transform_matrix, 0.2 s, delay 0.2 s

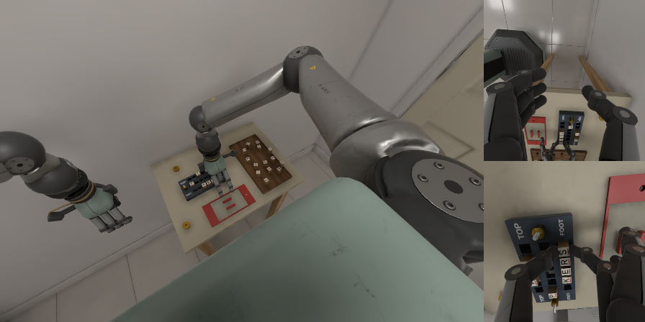R 481 -140 842, -3 0 -100, -100 0 3, 10, tips 0 -16 144, 23 82 144, 0 12 146, -23 78 145. L 471 200 948, 0 0 -100, 100 0 0, 52, tips 0 35 145, 23 -34 147, 0 -34 147, -23 -34 147. Base. Head -31 56. Camera 117 -37 1502, 48 -29 -83, -52 -85 0
right matrix: -0.003 -0.999 -0.034 0.481 -1.000 0.003 -0.005 -0.140 0.005 0.034 -0.999 0.842; gripper: 0.010; thumb: 0.000 -0.016 0.144; index: 0.023 0.082 0.144; middle: 0.000 0.012 0.146; ring: -0.023 0.078 0.145
left matrix: 0.004 1.000 -0.004 0.471 1.000 -0.004 0.000 0.200 0.000 -0.004 -1.000 0.948; gripper: 0.052; thumb: 0.000 0.035 0.145; index: 0.023 -0.034 0.147; middle: 0.000 -0.034 0.147; ring: -0.023 -0.034 0.147
base: 0.000 0.000 0.000
head: -0.548 0.972

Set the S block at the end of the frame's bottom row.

right matrix: -0.003 -0.999 -0.034 0.481 -1.000 0.003 -0.004 -0.140 0.004 0.034 -0.999 0.842; gripper: 0.011; thumb: 0.000 -0.017 0.144; middle: 0.000 0.013 0.146
left matrix: 0.004 1.000 -0.004 0.471 1.000 -0.004 0.001 0.200 0.001 -0.004 -1.000 0.948; gripper: 0.051; index: 0.023 -0.034 0.146; middle: 0.000 -0.034 0.146; ring: -0.023 -0.034 0.146
